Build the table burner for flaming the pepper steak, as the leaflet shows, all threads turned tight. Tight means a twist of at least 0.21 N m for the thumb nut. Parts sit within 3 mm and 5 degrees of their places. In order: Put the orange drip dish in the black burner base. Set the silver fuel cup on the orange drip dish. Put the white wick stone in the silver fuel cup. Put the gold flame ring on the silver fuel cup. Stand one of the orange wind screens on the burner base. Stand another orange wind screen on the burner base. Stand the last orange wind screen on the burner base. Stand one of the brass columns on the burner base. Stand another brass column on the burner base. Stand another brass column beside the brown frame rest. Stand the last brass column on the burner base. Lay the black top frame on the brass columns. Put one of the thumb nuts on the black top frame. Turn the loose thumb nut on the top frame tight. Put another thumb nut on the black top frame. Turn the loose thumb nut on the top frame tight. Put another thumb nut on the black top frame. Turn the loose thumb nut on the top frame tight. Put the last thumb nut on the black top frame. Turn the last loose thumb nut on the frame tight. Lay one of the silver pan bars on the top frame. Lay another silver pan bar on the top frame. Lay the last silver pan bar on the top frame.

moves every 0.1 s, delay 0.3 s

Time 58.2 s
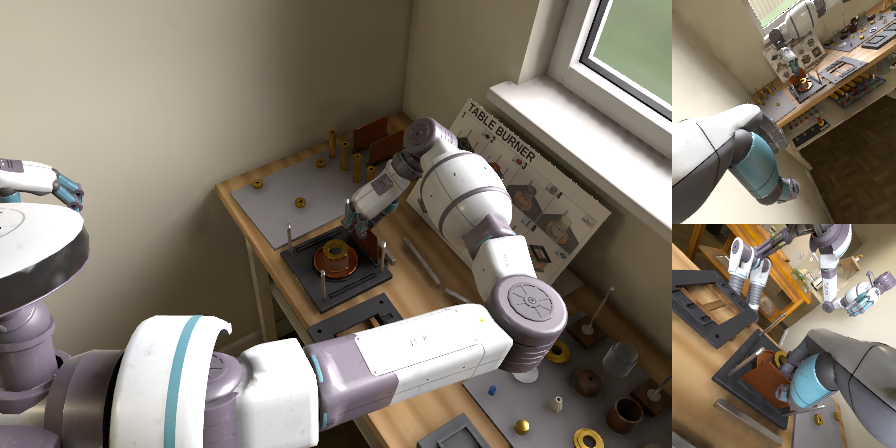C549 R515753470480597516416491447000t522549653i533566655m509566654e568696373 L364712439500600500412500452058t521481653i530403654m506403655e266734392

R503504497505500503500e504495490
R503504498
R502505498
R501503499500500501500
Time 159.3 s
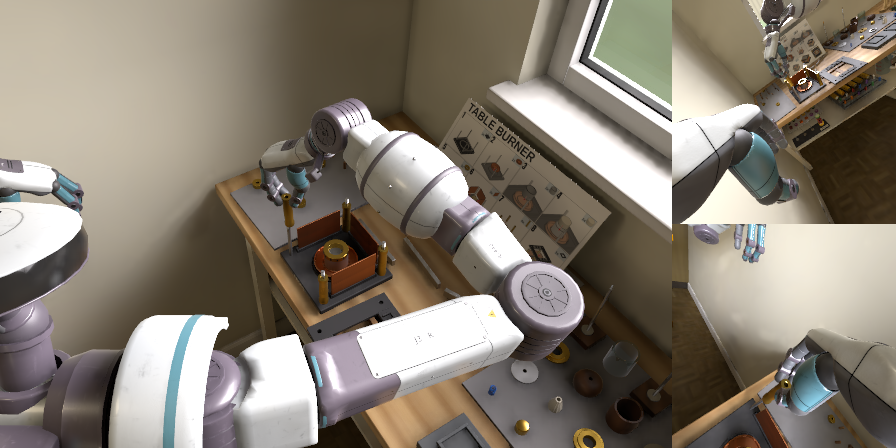C549 R475724465501600501413500549009t521543653i534572654m509573654e570685371 L364712439500600500412500452058t521481653i530403654m506403655e266734392

hold
R498501501
R496502501
R497504501e500498501
R499504501
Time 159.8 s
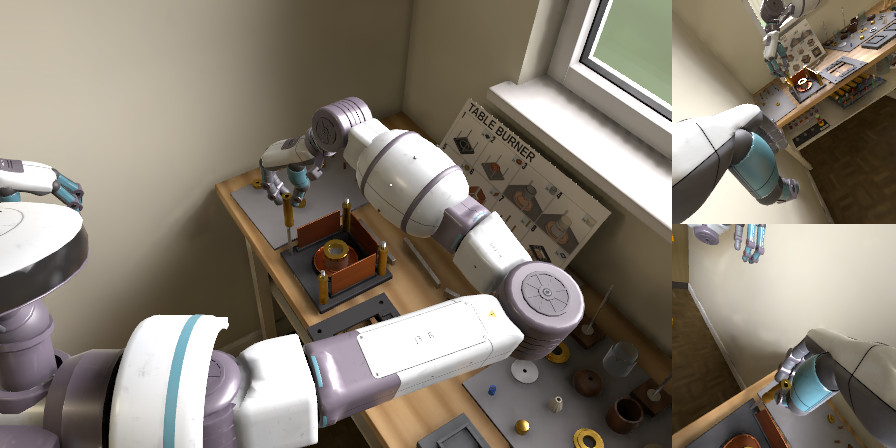C549 R475723466501600501413500549009t521543653i534572654m509573654e570685371 L364712439500600500412500452058t521481653i530403654m506403655e266734392

R500502500
hold
hold
hold
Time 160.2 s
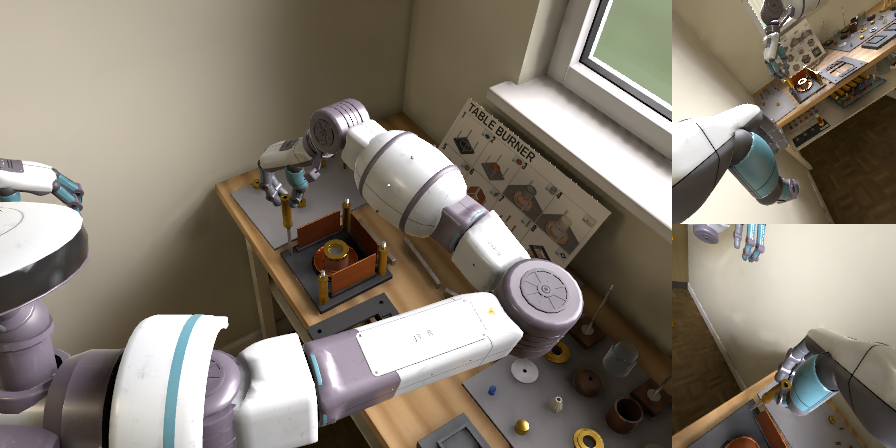C549 R474725466501600501413500549009t521543653i534572654m509573654e570684371 L364712439500600500412500452058t521481653i530403654m506403655e266734392

R500511500
R500522500
R500532500
R501533501
R501535500
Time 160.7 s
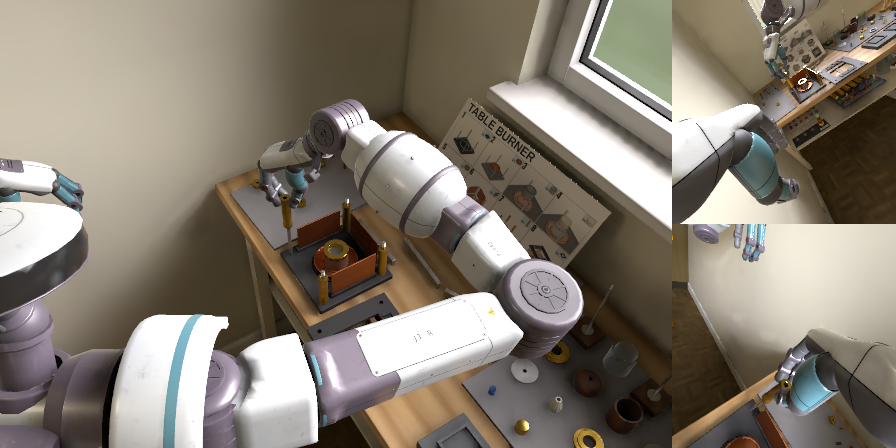C549 R474727466501600501413500549009t521543653i534572654m509573654e570686371 L364712439500600500412500452058t521481653i530403654m506403655e266734392

R500535500
R500533500e500505499
R500527501
R500518501
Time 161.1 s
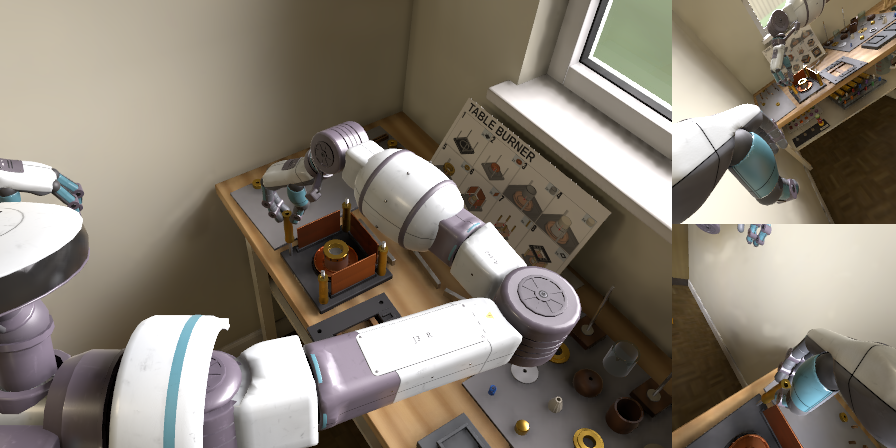C549 R474741466501600500413500549009t521543653i534572654m509573654e570689370 L364712439500600500412500452058t521481653i530403654m506403655e266734392

R499510501
hold
hold
R500502501
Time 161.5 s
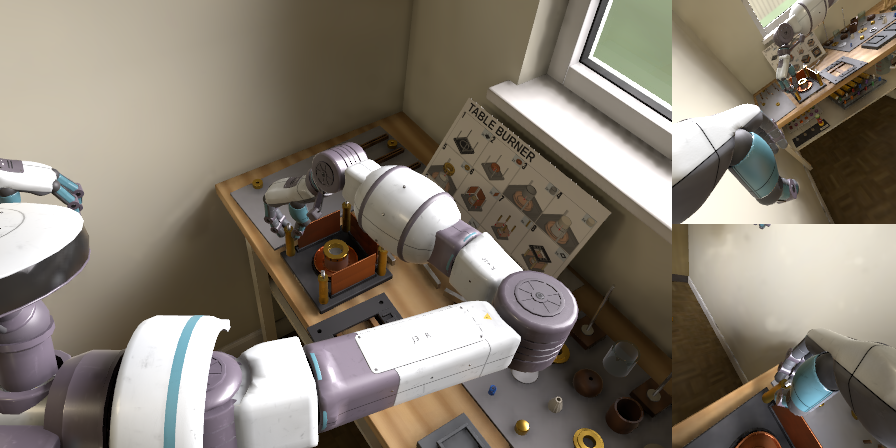C549 R474750466501600500413500549009t521542653i534572654m509572654e570691370 L364712439500600500412500452058t521481653i530403654m506403655e267734392

hold
Rt500512496
Rt500506498i499498499m500498499
R500500501t500499500i500499500m500499500
Ri500501500m500501500
hold
Rt500499500i500501500m500502500
Ri500501500m500502500
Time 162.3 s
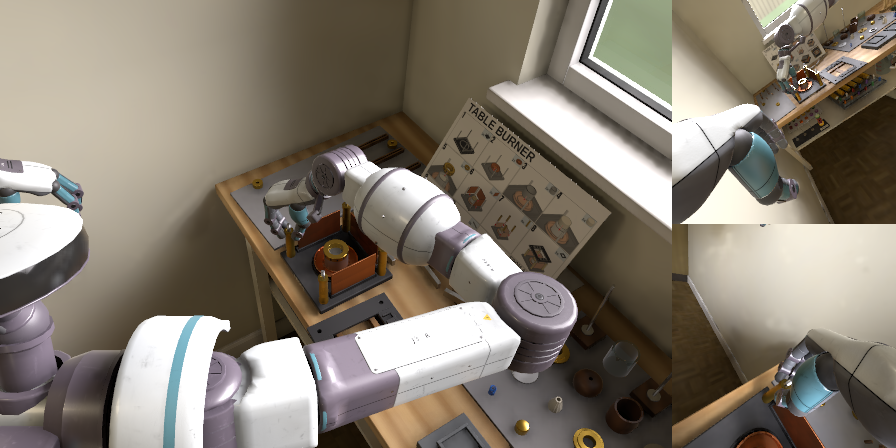C549 R474751466501600501413500548011t522541653i534572654m509572654e570691370 L364712438500600500412500452058t521481653i530403654m506403655e266735392

Rt500497500i500503500m500503500
Ri500504500
R500493500t500499500i500502500
R499482500i500502500m500502500
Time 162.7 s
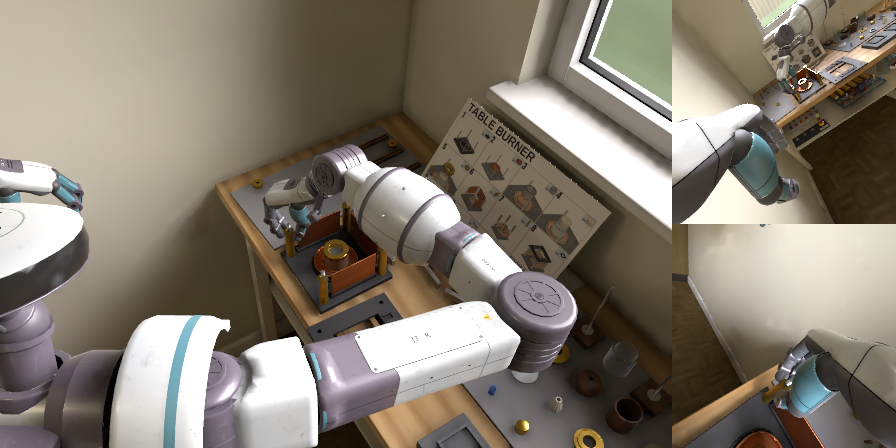C549 R474751466501600501413500549015t521539653i534574654m509575654e570691370 L364712439500600500412500452058t521481653i530403654m506403655e266734392

R501469500500502500500
R503461500500505500500
R507465500500510500500t500503500i500498500m500498500
R509479500500515500500t500506499i499499500
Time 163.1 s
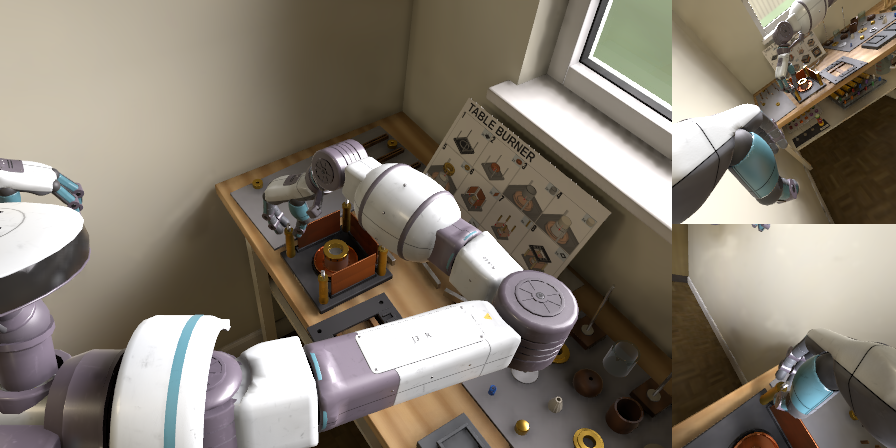C549 R474745466500600501413500549019t521538653i534577654m509577654e570689370 L364712439500600500412500452058t521481653i530403654m506403655e266734392

R512493500500519500500t500501500i500501500m500500501
R513498500500520500500i500501500m500501500
R513498501500520500500t501507498i500497499m500497498
R512498501500520500500t500500501i500500501m500499500
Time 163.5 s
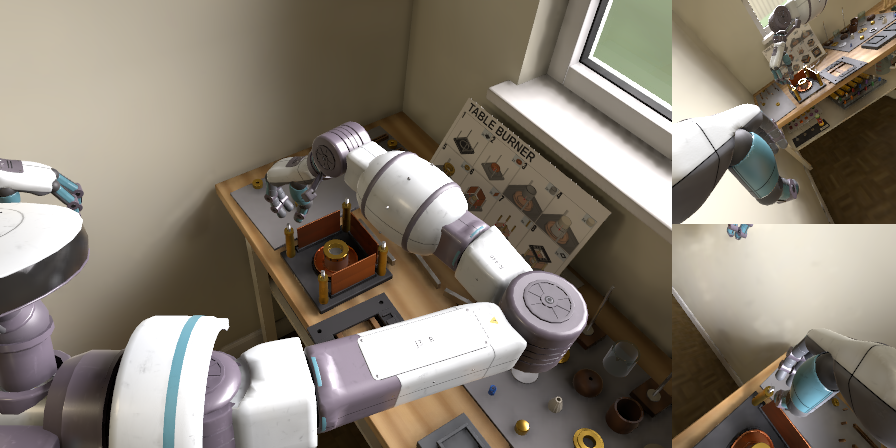C549 R478735466501600501424500565014t521542653i533577654m509576654e572686366 L364712439500600500412500452058t521481653i530403654m506403655e266735392

R512498501500520500500t500498501i500501501m500501501
R512498500500520500500t500503499i500499500m500499500e504494489
R513497500500520500500t500499500i500498500m501500500
R513497500500520500500m500499500
